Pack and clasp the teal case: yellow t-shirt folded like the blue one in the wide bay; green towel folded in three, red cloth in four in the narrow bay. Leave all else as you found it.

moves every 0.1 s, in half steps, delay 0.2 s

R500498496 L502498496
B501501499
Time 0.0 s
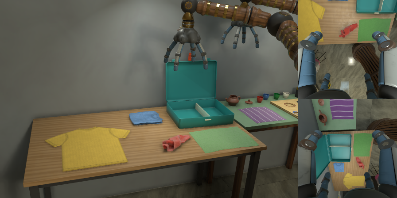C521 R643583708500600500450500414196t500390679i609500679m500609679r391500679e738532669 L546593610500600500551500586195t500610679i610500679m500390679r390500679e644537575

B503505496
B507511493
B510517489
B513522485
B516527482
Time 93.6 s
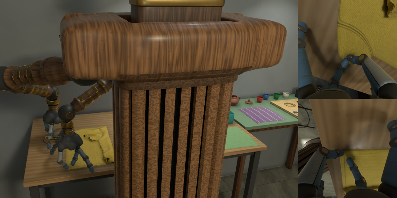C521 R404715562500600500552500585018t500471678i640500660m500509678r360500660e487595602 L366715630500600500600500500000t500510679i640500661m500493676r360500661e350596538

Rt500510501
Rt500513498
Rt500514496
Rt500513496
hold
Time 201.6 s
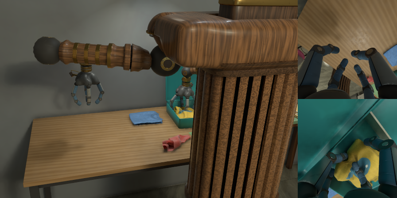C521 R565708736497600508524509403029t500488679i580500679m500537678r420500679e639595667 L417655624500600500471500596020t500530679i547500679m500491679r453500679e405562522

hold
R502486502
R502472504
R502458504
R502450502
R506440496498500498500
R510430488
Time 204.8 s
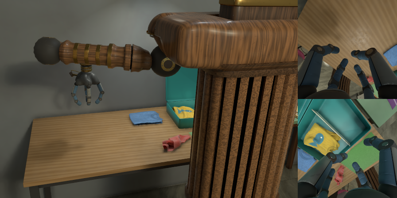C521 R608660694500600500524500403030t500488679i580500679m500537678r420500679e697558648 L418655624500600500471500596020t500530679i547500679m500491679r453500679e405562522

R502498498 L556504500500512500500
L568504500500514500500
L576506500500516500500
L582506498500518500500
L586506498500520500500
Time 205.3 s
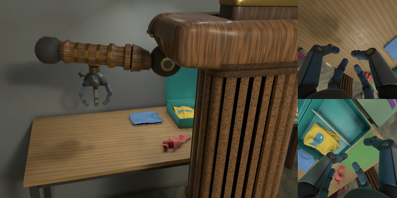C521 R608660694500600500524500403030t500488679i580500679m500537678r420500679e697557648 L432656624500600500481500598020t500530679i547500679m500491679r453500679e405562527

L586506498500520500500
L586508498500518498500
L586508498500518498500
L584506498500518500500
L584506498500518500500
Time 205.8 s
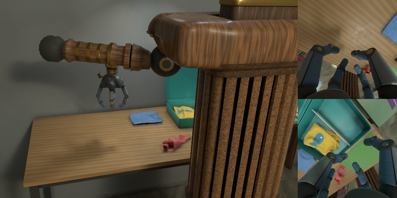C521 R608660694500600500524500403030t500488679i580500679m500537678r420500679e697557648 L456659624500600500499500600020t500530679i547500679m500491679r453500679e406563538

L586508498500518498500e510520556
L586508498500520498500e512522558
L584506498500520500500e516520566
Re494504506 L584506498500518500500e520516573
L584508498500518500500
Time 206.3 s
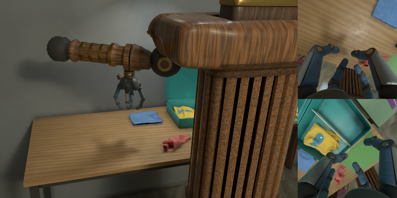C521 R609660694500600500524500403030t500488679i580500679m500537678r420500679e697557648 L479661625500600500518500598020t500530679i547500679m500491679r453500679e409567554

L584510498500518500500
L584506498500518498500
L582506498500518498500
L578506498500518500500
L570506498500516500500
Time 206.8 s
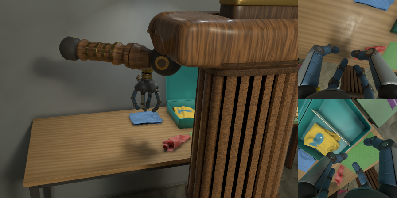C521 R609660695500600500524500403030t500488679i580500679m500537678r420500679e697558648 L502664625500600500535500594020t500530679i547500679m500491679r453500679e417570574

L558504498500512498500
L542502497502510498500
L530502497502508498500
L516502496
L504500498500500500500
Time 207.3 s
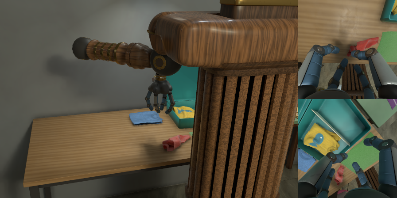C521 R609660694500600500524500403030t500488679i580500679m500537678r420500679e697558648 L519665626500600500547500588020t500530679i547500679m500491679r453500679e425573587

hold
hold
hold
hold
L496500496
hold
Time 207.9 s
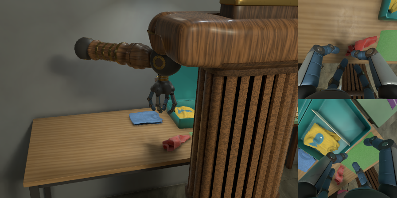C521 R609660694500600500524500403030t500488679i580500679m500537678r420500679e697558648 L520665626500600500547500588020t500530679i547500679m500491679r453500679e426573588

hold
hold
B500497500
B499490500
L500498498 B497480500
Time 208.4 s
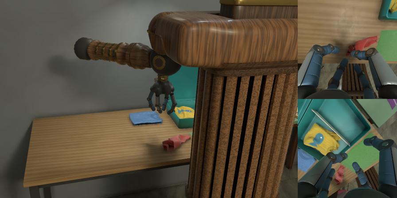C521 R609660694500600500524500403030t500488679i580500679m500537679r420500679e698558648 L520665626500600500547500588020t500530679i547500679m500491679r453500679e426573588

B495469500
B493459500
B492452500
B492447500
B492443500
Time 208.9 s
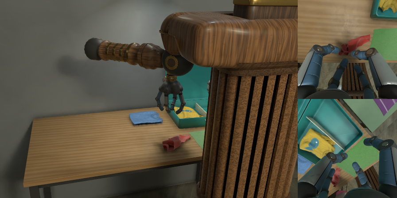C521 R627660697500600500524500403030t500488679i580500679m500537678r420500679e716558651 L538665628500600500547500588020t500530679i547500679m500491679r453500679e444573590

B492442500
B491443500
B492446500
B492450500
B493456500
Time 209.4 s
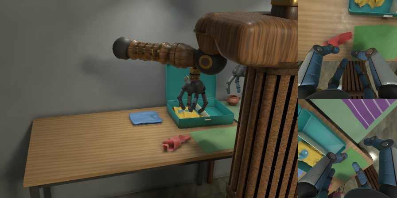C521 R659661702499600500524500403030t500488679i580500679m500537678r420500679e748558656 L570665633500600500547500588020t500530679i547500679m500491679r453500679e475573595

B494464500
B496474500
B498484500
R494498496500500498500
hold
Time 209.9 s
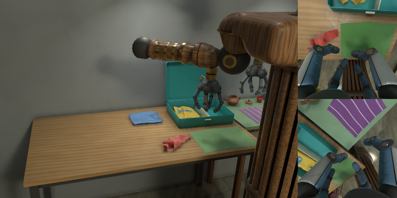C521 R677660705499600500524500403030t500488679i580500679m500537678r420500679e765558659 L588665636499600500547500588020t500530679i547500679m500491679r453500679e493573597

hold
hold
R506498498
hold
hold
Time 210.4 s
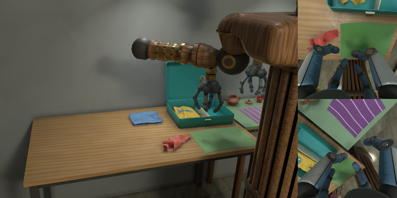C521 R676660704500600500524500403030t500488679i580500679m500537678r420500679e765558659 L587665635500600500547500588020t500530679i547500679m500491679r453500679e493573597

hold
hold
Lt500490501i511500500m500493501r488500501
Lr483500503
Lt500490501i511500500m500493501r483500502
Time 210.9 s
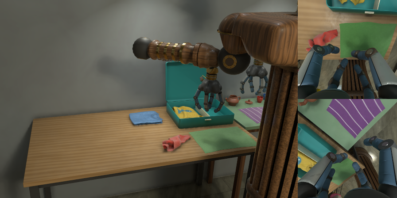C521 R677660705500600500524500403030t500488679i580500679m500537678r420500679e765558659 L587665636500600500547500588019t500528679i549500679m500490679r451500679e493573598

Lt500489499i510500500m500493501r483500501
Lt500492499m500493501r483500500
Lm500493501r483500500
Lm500493500r483500499
Lm500493500r483500498
